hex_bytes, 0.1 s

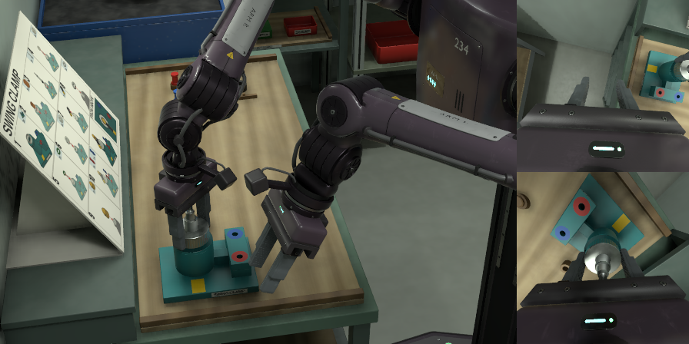R -141 908 1100, 0 100 -1, -55 0 -83, 58. L -18 822 900, -45 88 -13, -29 0 96, 46. Base. Camera 1010, -2 58 81, 100 3 0

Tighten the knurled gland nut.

800800800804807A8787A800800800800800800944800800800
